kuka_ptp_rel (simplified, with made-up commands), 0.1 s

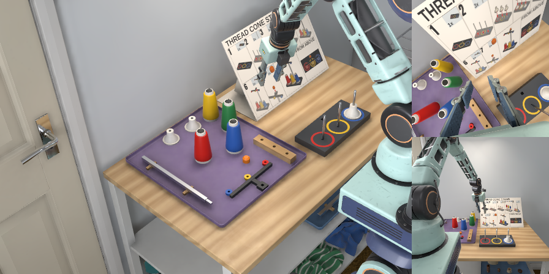R joints 4 38 -17 102 21 21 -10, 599 -189 195, 33 -15 -93, -40 -92 0, 44. Torso joints 438. Base. Camera -394 1028 1287, 56 -52 -65, -72 -69 -7

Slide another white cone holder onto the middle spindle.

PTP_REL {A1 -1.58, A2 1.72, A3 0.10, A4 -2.74, A5 -0.47, A6 0.88, A7 0.89}
